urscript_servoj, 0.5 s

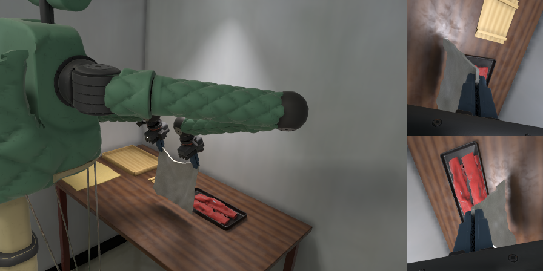R joints 90 49 -120 133 45 -73 6, 589 -187 302, 37 -6 -93, -93 0 -38, 3. L joints 46 34 -71 128 33 -103 -9, 589 37 301, 38 4 -93, 93 3 38, 3. Torso joints 938. Base. Camera -443 -1088 957, 71 60 -35, 67 -74 9
servoj([1.5758, 0.8614, -2.0867, 2.3226, 0.7936, -1.2768, 0.1097]) # right
rq_move(249) # right
servoj([0.8105, 0.5877, -1.2452, 2.2371, 0.5822, -1.8036, -0.1650]) # left
rq_move(249) # left
set_torso([0.938])
set_base([0.000, 0.000, 0.0000])

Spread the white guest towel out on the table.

servoj([1.5762, 0.8616, -2.0871, 2.3233, 0.7926, -1.2770, 0.1089]) # right
rq_move(255) # right
servoj([0.8110, 0.5879, -1.2455, 2.2376, 0.5828, -1.8038, -0.1659]) # left
rq_move(252) # left
set_base([0.000, 0.000, 0.0003])
